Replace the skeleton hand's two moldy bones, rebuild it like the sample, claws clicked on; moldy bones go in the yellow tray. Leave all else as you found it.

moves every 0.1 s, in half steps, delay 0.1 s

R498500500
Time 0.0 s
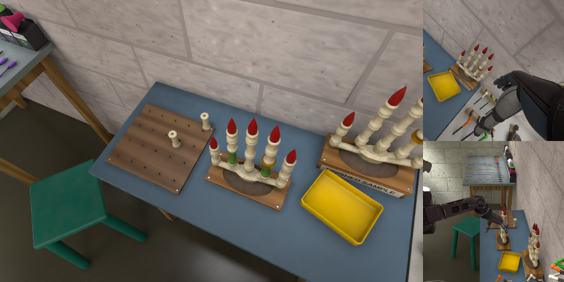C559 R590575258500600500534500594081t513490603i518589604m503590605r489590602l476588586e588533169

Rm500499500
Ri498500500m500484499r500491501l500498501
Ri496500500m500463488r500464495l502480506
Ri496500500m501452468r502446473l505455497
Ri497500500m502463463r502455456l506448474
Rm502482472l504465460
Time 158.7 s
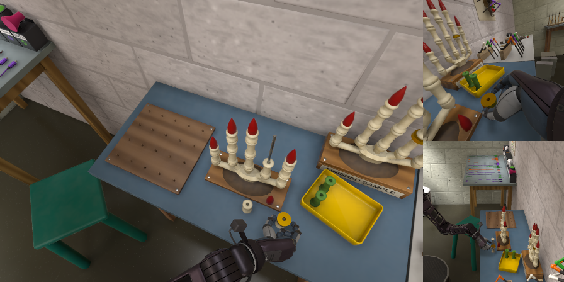C559 R528657286528557577594500466017t512519604i513561605m505536562r491533556l482533550e438658231

Rt500503499i500496499r500500499l500500499
Rt501505499i501494499m500500498r500500498l500500498
R499496498m501500497r500500497
R499484498t501507499i501493499l501500498e509500496
R497466499t500507499m500500497r500500497l501500498e512496504
R494436506
R490410514500502500500m500500498r500500498l500500498
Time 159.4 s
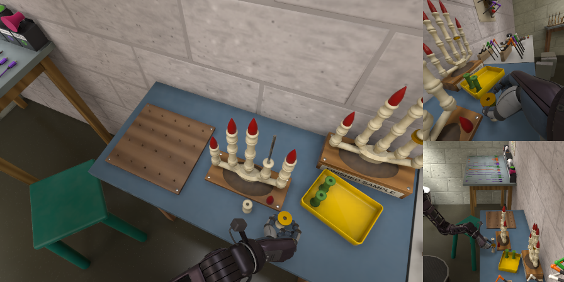C559 R528653286528558577594500466016t513520604i513559605m505536558r492533552l483533547e440657232

R484392520500504500500t500507499m500500498r500501498
R482386524500506500500i501493499l500501499
R480384528t501508498m500501498l500501499
R480382528499504498500i500492498r500501498
R479384526499506498500l500501499e495422575
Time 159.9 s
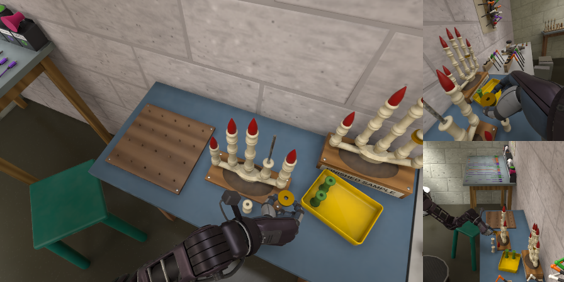C559 R524625292530558576593500463015t512520604i513560606m505537555r492534550l482534545e443644249

R478386529502506499500i500491498m500500499l500501499e471400587
R474386537502506499500t501508498r500501499l500501499e452382587
R469398544500506500500t501509498m500500499r500501499e448382570
R473436561500506500500i502491498l500500499e460416544
R483480572m500501499r500501499
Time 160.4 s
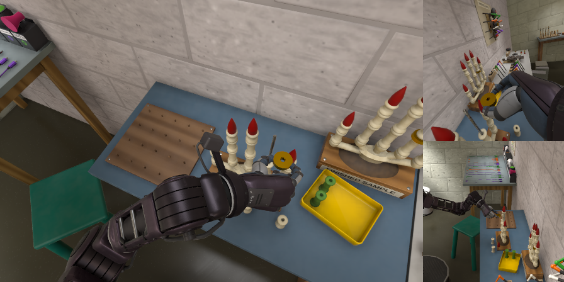C559 R519598301534558574591500458015t513520604i512559605m505537554r492535548l482535544e433619267

R497508560t501510498i502490498
R506514537t500511498
R506508516i501489498m500500499
hold
Rr500500499
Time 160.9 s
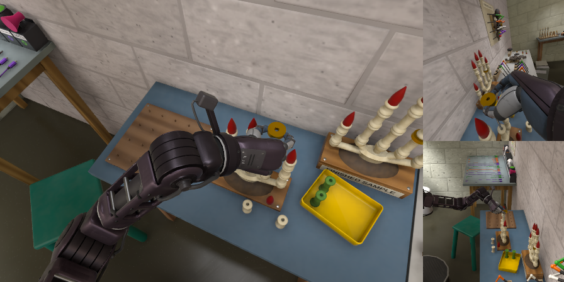C559 R519600312535557574590500457015t512521604i513559605m505538553r492536548l481535543e433617267

hold
Rt502512497i502488497l500501499
hold
Rt501512497
R499498496
hold
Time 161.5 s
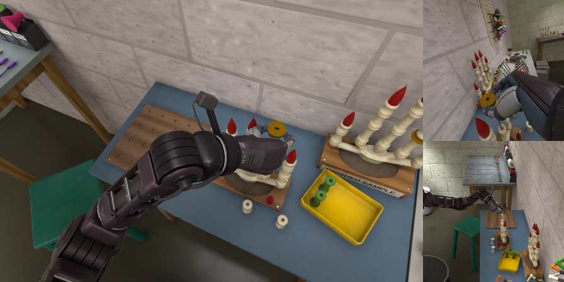C559 R519600312535557574590500457015t513521604i513559605m505538553r492536547l481536542e433618267

hold
R498498497
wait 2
R498500497500498500500
R497502495500496500500
R497504495500494500500
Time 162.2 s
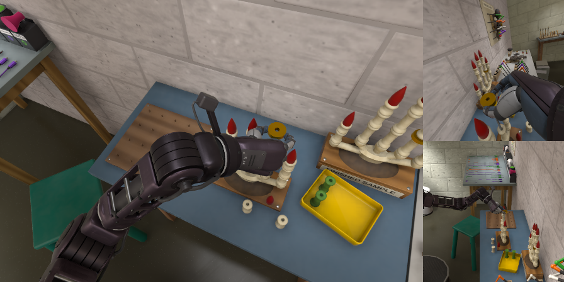C559 R519600312535557574591500458015t512521604i513559605m505538553r492536547l481536542e433618267

R497506495500492500500
R499512496
R499516496
R498512497
hold
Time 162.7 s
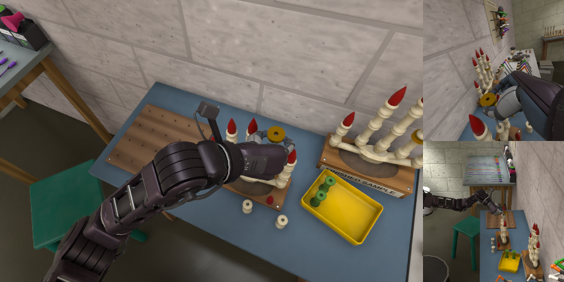C559 R519603311532558575592500461015t513521604i513559605m505538553r492536547l481536542e433620266

hold
R499498498
hold
R498504497
R498514497
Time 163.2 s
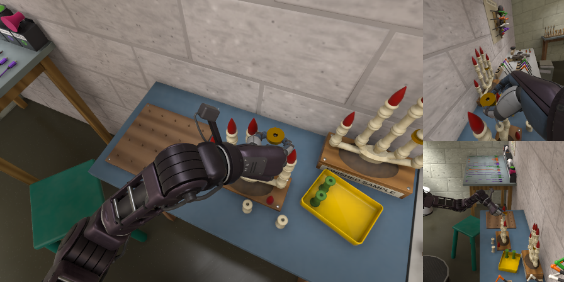C559 R519603311532558575592500461015t512521604i513559605m505538553r492536547l481536542e433621266

R499534498
R499558498
R497574499
R496584498
R496576498
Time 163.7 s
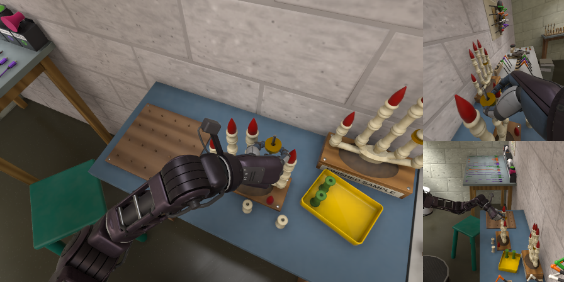C559 R519614311532558575592500461015t512521604i513559605m505538553r492536547l481536542e431627263

R499564498
R499548498
R499532498
R496516498t502512497
hold
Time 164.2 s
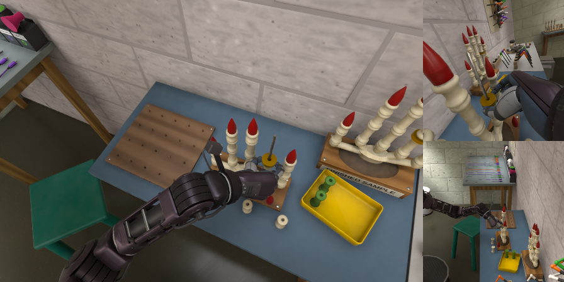C559 R519630311532558575592500461015t512521604i513559605m505538553r492536547l481536542e429636258

R499498498
hold
hold
Rt501509498i501491498
Rt500503499i500497499
Rt500499500i500501500
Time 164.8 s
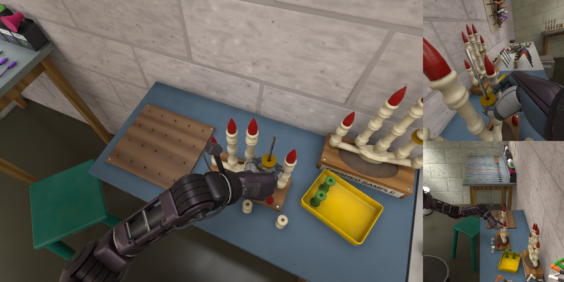C559 R519630311532558575592500461015t513520604i513559605m505538553r492536547l481536542e429636258

Rt500497500i500503500
Rt500495500i500505500
Rt500496500
Ri500502500m500499503r500499502l500499502
Ri500502500
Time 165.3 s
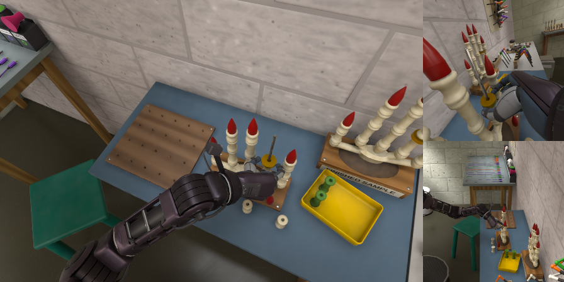C559 R518630311532558575592500461022t513515604i513563605m505538553r492536547l481536542e429636258

Rr500499502
hold
Ri500502500r500500501
hold
Ri500503500
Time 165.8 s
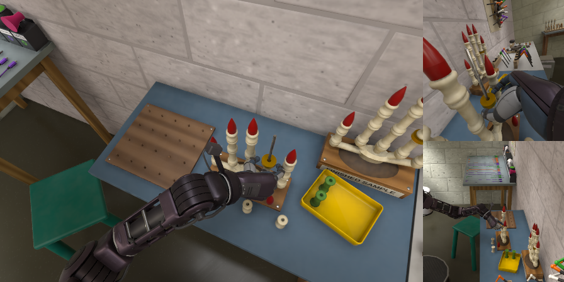C559 R518630311532558575592500461023t513515604i513563605m505537555r492535549l481535544e429636258

hold
R494498492
R490498478e497516488
R483502461m500500501l501500501e498534472
R479506444i500499500m500500503r500499502l501499502e498546461
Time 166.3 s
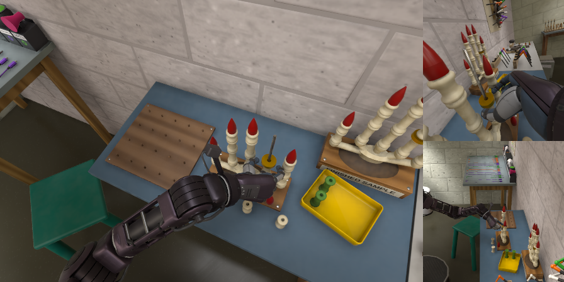C559 R517630309532557575592500461024t513515604i513566605m505537555r492535549l481535544e428639255

R488520431500498500500m500500505r500498503l500500502e509560446
R506544426500496500500m500500505r500498503l500500502e519564435
R526564423500496500500m500500504r500499503l500499503e523562430
R532572426500496500500r500500503
R533570430500496500500l501499503
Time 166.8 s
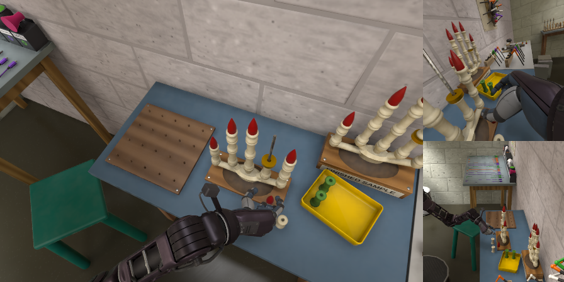C559 R519640291530557576593500463023t513515604i513565605m505537561r492533553l482534548e432653240

R531566434500496500500
R526554445500496500500
R518536462
R507520478
R502508492
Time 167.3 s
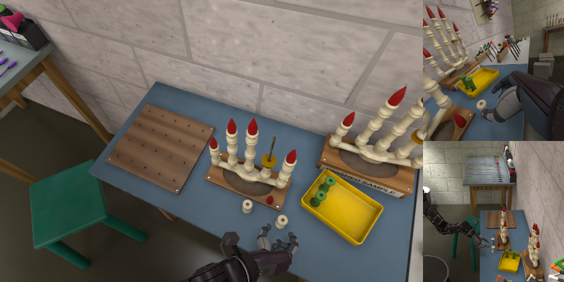C559 R525654278528557577594500466023t513515604i513565605m505537562r492533555l482533550e435660228

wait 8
R498500501
hold
hold
R498498501
hold
hold
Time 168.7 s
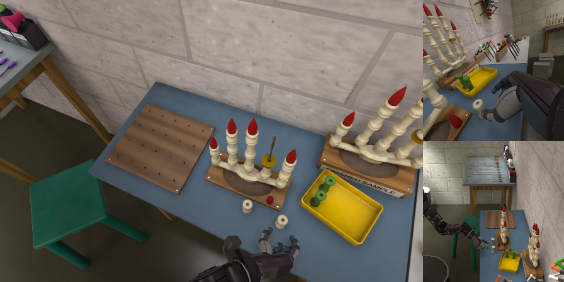C559 R525655278528558577594500466023t513515604i513565605m505537562r492533555l482533550e435660228

R499508506t500502500i500498500
R502518511t500506499i500494499m500500499r500501499l500500499
R504526517t500501500i500499500m500500501r500501500l500499500
R505528518t500505499i500495499m500500499l500500499
R506526523t500501501i500499501m500500501r500500501l500500501
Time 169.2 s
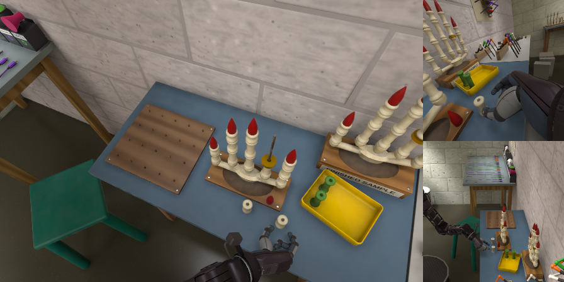C559 R526659281528558577594500466019t513518604i513561605m505537562r492534555l482532550e435660228

R507522524t500503500i500497500l500501500
R507514524t500498500i500501500l500500501
R506510523t500499500i499500500
R503504515i500501500
hold
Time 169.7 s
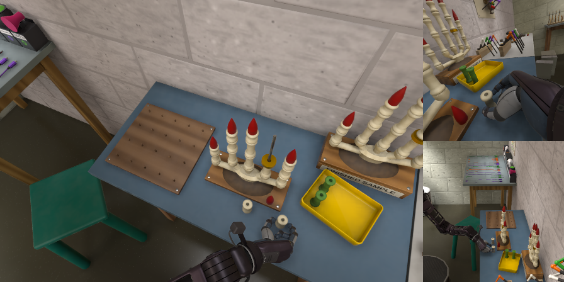C559 R528663287528558577594500466018t513518604i513560605m505537562r492534555l482533550e436658231

hold
hold
R499498498
hold
R501498497
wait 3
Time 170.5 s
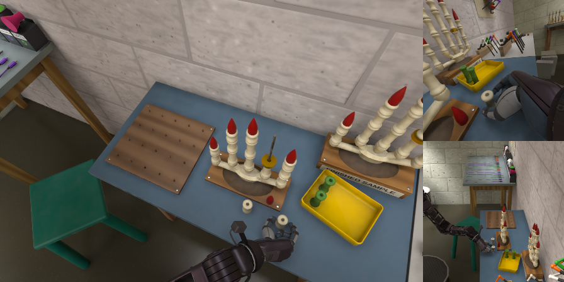C559 R528663287528558577594500466018t513518604i513560605m505537563r492534555l482533550e436658231

Rt500505500i500496500
hold
hold
Rt500504500i500496500
Rt500504500i500496500
Ri500496500
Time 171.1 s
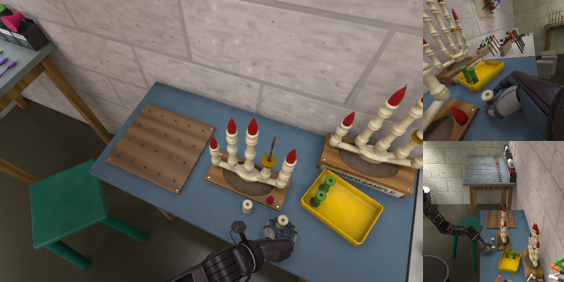C559 R528663287528558577594500466009t513525604i513555605m505537563r492534555l482533550e436658231

Rt500504500i500496500
Rt500501500i500499500
Rt500505498i500495498m500500499r500500499l500500499
Rt500509497i501491497m500500497r500500497l500500498
Rt501512496i502489496l501500498
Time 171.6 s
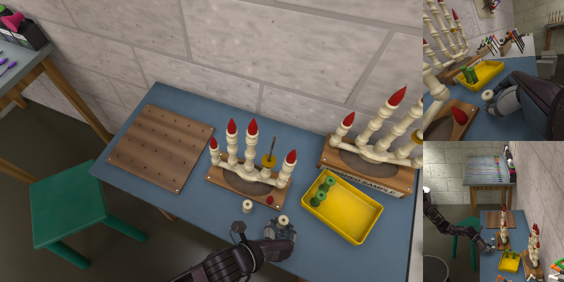C559 R528663287528558577594500466006t513526604i513553605m505537562r492534555l482533550e436658231

Rt501511497m500500497l501500498
R497492499m500500497r500500498l501500498
R497478499i501490497r500500498
R496454501m500500497r500500498l500500498
R493426504
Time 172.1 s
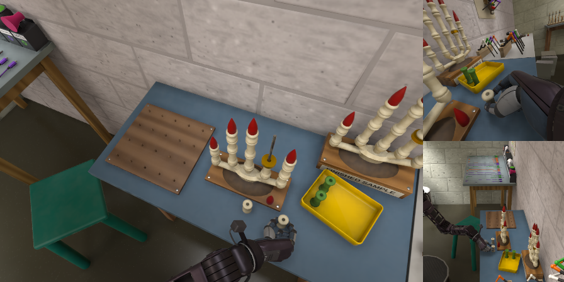C559 R528659287528558577594500466005t513527604i513552605m505537557r492534551l483533547e436658232

R487406509502502499500m500500497r499500498l500500498e509478535
R480394513502504499500e508470545
R478388517500504500500
R478386517500504500500m500501498r500501498l500501498
R478386517500506500500
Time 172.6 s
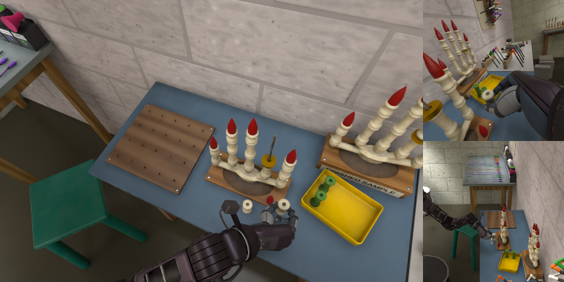C559 R524633290530557576593500463005t513528604i513552605m506537554r491534549l482533545e438649244

R477388516
R476386518500504500500e490420572
R477390523500504500500e469398580
R477392534500506500500e457382579
R478398546500506500500e457382565
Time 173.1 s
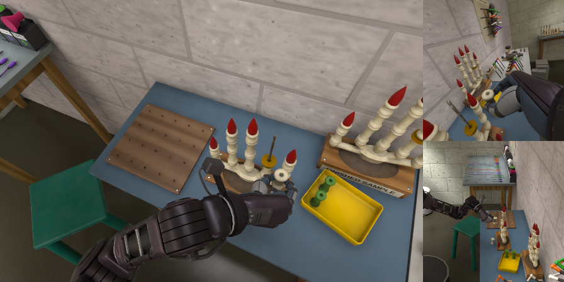C559 R519606296533557575591500459005t513528604i513552605m506538553r492535548l482534543e433627263

R485414560e471398546
R497440572502502499500e496428527
R507472565501502497500e512462511
R513498544
R507510522
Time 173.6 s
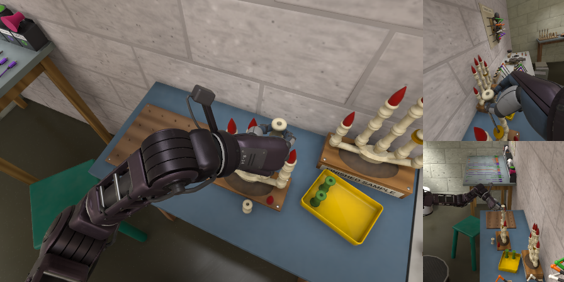C559 R519593311536557574590500457005t513528604i513552605m506538553r492535548l482534543e432611269

R502506506
hold
hold
hold
R497504499500498500500
R496510501
